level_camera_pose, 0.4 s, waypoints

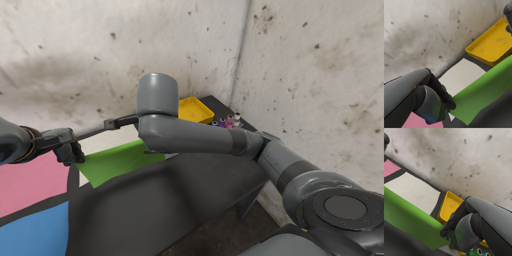R -124 333 320, -5 100 -1, -38 -1 92, 0, tips 13 48 118, 23 42 122, 6 61 122, -13 48 119. L -305 335 240, 5 100 2, 40 0 -92, 0, tips 12 -47 119, 23 -41 121, 6 -61 122, -13 -48 121. Base. Camera 1311, 0 68 74, 100 0 0
R469583330495600499462499592000t500500500i500500500m500500500r500500500 L424584310505600502540500408000t500500500i500500500m500500500r500500500 B500500500

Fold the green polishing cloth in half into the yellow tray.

Rt508515492i499486492m500499500 Lt508481491i499513493m500504498
